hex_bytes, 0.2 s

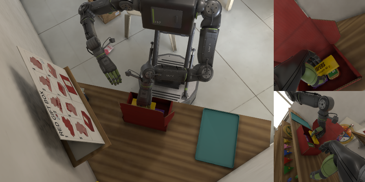R -249 1338 683, 15 91 -38, 56 -40 -73, 79, tips 15 0 125, 21 94 125, 4 94 126, -12 95 121, -28 95 107. L -98 1366 526, 0 100 0, 27 0 96, 41, tips 15 -17 124, 21 -73 125, 4 -73 125, -12 -72 122, -27 -70 109. Base. Camera 2315, -9 91 40, 100 9 0

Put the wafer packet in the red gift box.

8038038008008008002CC800800800800800800800800800800800800800800800821787906800800800BBB800800800800800800800800800800800800800800800800800800
